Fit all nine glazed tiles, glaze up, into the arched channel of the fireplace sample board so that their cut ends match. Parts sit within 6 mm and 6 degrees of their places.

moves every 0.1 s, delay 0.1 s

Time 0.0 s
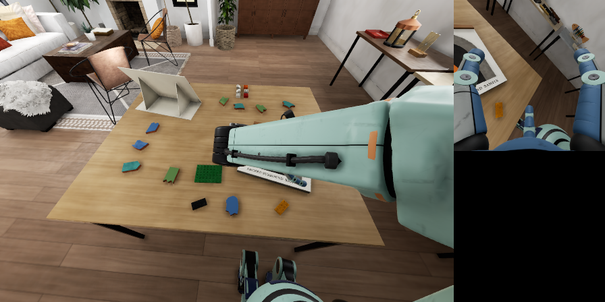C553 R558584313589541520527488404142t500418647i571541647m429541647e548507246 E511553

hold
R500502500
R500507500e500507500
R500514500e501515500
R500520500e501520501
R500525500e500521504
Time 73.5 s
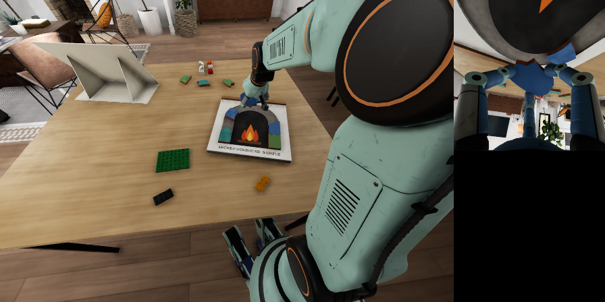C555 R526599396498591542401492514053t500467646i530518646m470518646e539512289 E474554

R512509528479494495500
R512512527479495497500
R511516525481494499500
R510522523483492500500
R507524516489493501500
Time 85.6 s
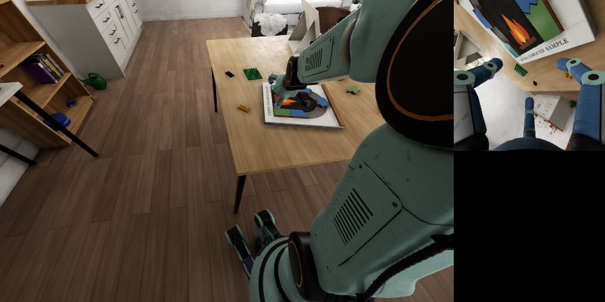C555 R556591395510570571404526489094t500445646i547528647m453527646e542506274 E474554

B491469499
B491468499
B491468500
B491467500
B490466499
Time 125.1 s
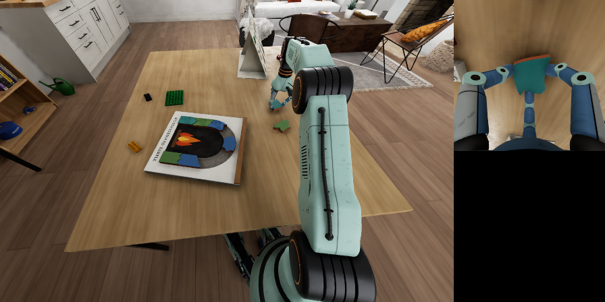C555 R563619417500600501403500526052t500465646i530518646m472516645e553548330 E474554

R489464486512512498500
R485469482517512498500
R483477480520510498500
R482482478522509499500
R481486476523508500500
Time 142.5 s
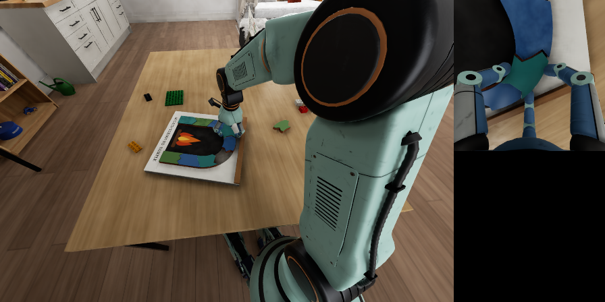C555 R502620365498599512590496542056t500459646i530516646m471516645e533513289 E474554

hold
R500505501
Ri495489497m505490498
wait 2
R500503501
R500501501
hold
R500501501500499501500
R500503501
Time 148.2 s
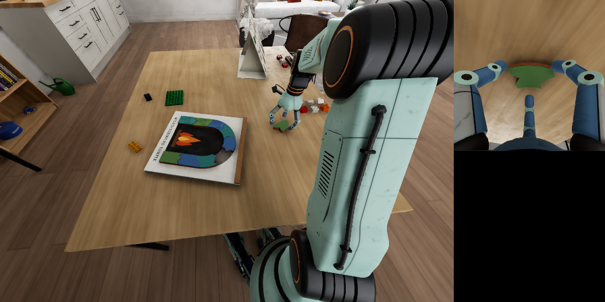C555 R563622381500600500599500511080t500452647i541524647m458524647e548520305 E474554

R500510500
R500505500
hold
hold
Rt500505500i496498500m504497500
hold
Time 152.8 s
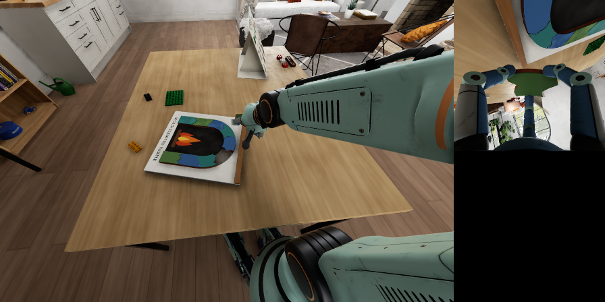C555 R515597353483579559434447553056t500466646i528517646m465520647e550503246 E474554

R475504490488475486500t499509497i488499497m520489494
R477505489486475486500
R480506488485476487500
R482508486485476487500
R485511483484476487500
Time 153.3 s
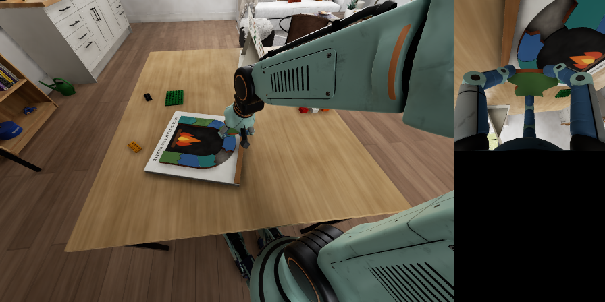C555 R503600346485595529405478523056t500467646i528517646m465521647e547503259 E474554

R488513481485476488500
R490518480487475490500
R492523482489476492500
R496525487493481495500
R498522493497488498500
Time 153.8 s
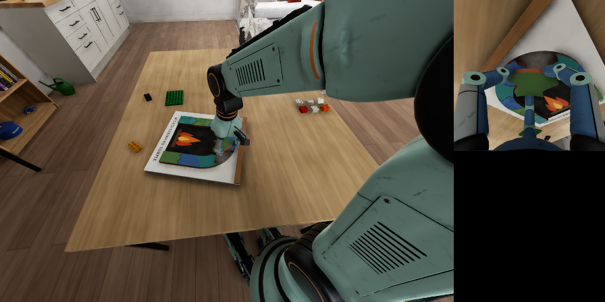C555 R498610335498600502402499481056t500467646i528517646m465521647e541505271 E474554

R500513496499494499500t499508498i487500497
R500505499
hold
hold
R500502500500498500500
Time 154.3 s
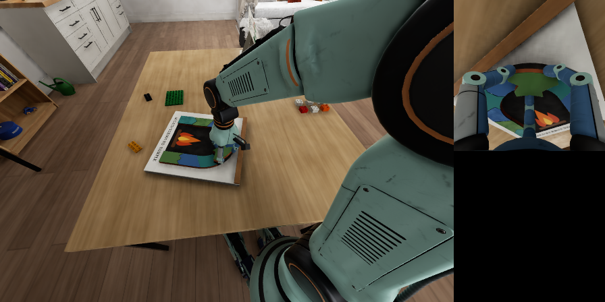C555 R498615334500600500404500473056t500466646i528517646m465521647e539506272 E474554

R500505500500497500500
hold
hold
R500500499
hold
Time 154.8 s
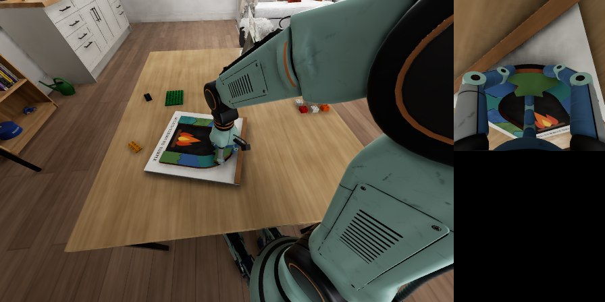C555 R498616334500600500404500471056t500466646i528517646m465521647e539506273 E474554

hold
hold
R499500500500499500500
R499501501
R499502501
R500503500
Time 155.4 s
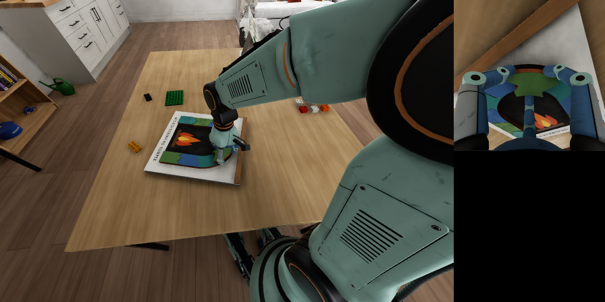C555 R497617334500600500405500470056t500466646i528517646m465521647e539506274 E474554

R500504499
R500505500
R500507500
R500509500
R500509500
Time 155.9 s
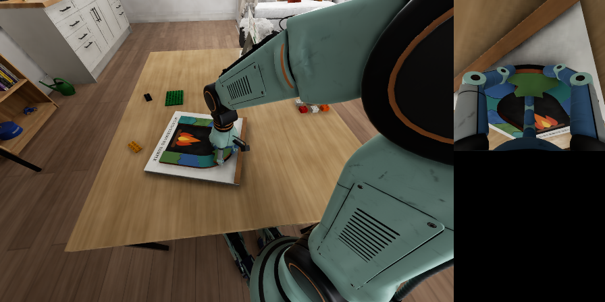C555 R497617334499600501405500470055t500467646i528517646m465520646e538507274 E474554

R500509500t500510497i487492496
R500509500
R500509500
hold
hold
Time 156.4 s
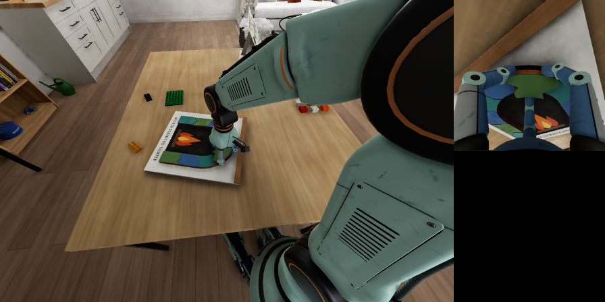C555 R497618334499600501405500470053t500467645i527513645m465521646e538507274 E474554

R500505500
R500502500
hold
R501503499
hold
hold
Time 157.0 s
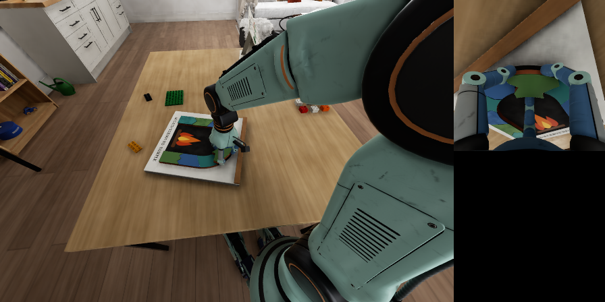C555 R497618334500600501405500470053t500468645i528512645m465521646e539506274 E474554

R501502499
hold
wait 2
R500502499i487498496m519487495
hold
R500502499
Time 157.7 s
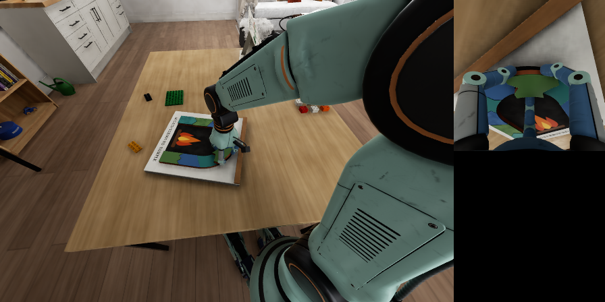C555 R497618334500600501405500470053t500468645i527512645m465521646e539506274 E474554

hold
R500502498
R499502498
hold
Ri488500496
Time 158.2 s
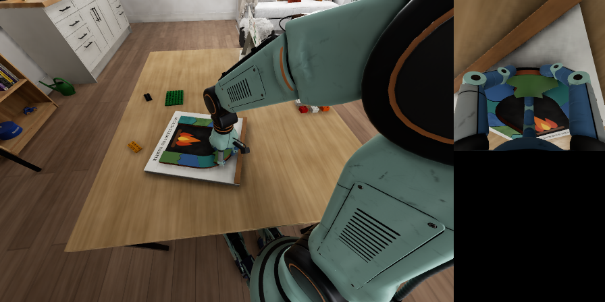C555 R497619333500600500405500470053t500468645i527512645m464520646e538507274 E474554

hold
hold
R500501501
R500502501
R500502500
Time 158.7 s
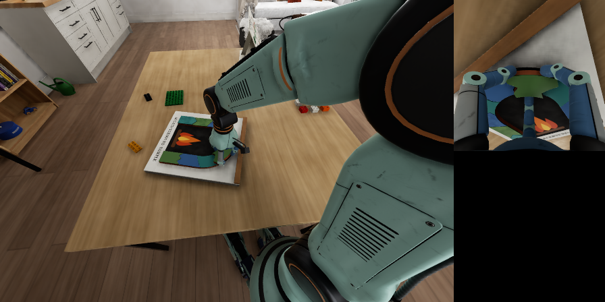C555 R497619333500600500405500470053t500468645i526513645m464520646e538507274 E474554

R500502500t500506498i492499497m516491496
Rt500502499i497500499m506497499
R500501500t500499500i501501500m499500500
R500500500t500497500i502502500m497501500
Rt500495500i504503500m496502500
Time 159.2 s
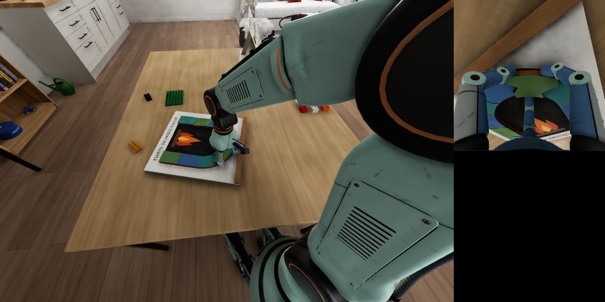C555 R497620333500600500405500470058t500466645i529514645m461522647e538507275 E474554

Rt500489501i511508501m493504500
Rt500488501i510508501m496503500
Rt500492501i507506501m501500500
Rt500498501m504498500
Rt500501500
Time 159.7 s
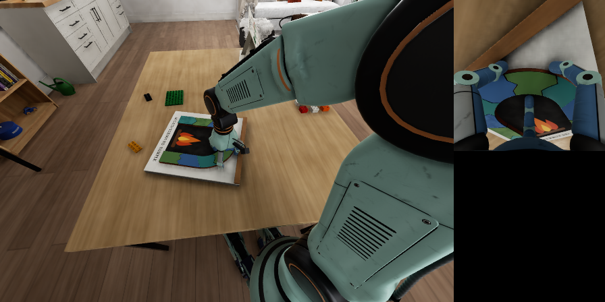C555 R497620333500600500405500470075t500454647i539522646m460523647e538507275 E474554

hold
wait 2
R498491503t500492500i507505500m494504500
R496480507501500501500
R491472514505500504500
R487467520510501507500
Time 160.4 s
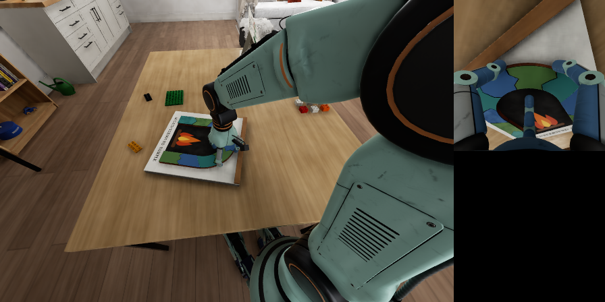C555 R495612337497600503405498470088t500448646i545526646m455526647e540506272 E474554

R490464516515503512500
R495463508519503515500
R499463502522502516500
R500463498523501516500
R503464494521501514500
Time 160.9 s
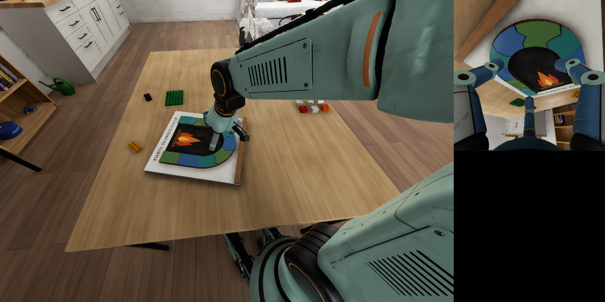C555 R491594342475591534406485471089t500447646i546527646m455526647e553503251 E474554

R506466491518500512500
R507472490512500508500
R506480491506500504500
R503490495
hold
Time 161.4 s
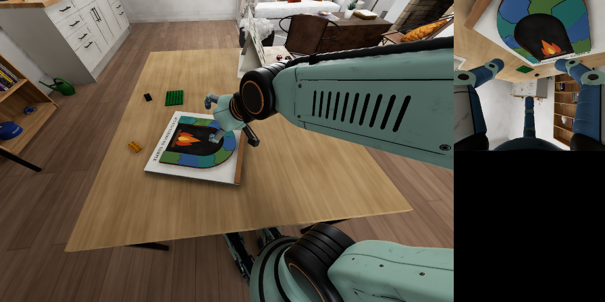C555 R494579338462575554408478467089t500447646i546527646m455526647e564505235 E474554

hold
R500500500
hold
hold
hold
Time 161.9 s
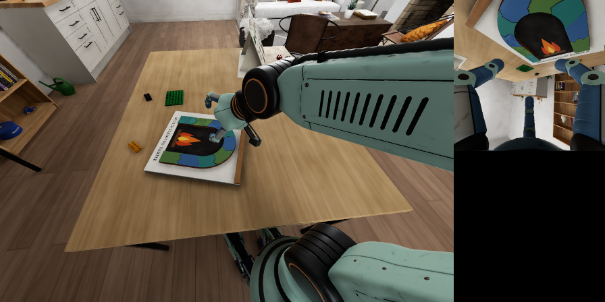C555 R494578338462575554408478467089t500447646i546527646m455526647e564505235 E474554

hold
hold
hold
hold
hold
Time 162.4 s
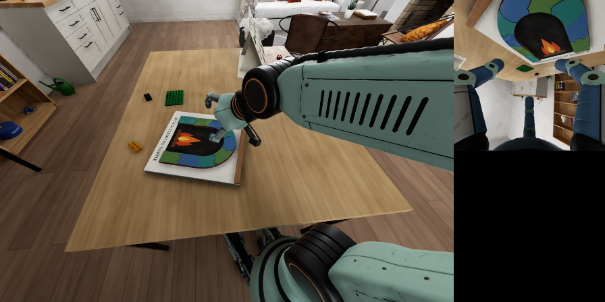C555 R494578338462575554408478467089t500447646i546527646m455526647e564505235 E474554

done
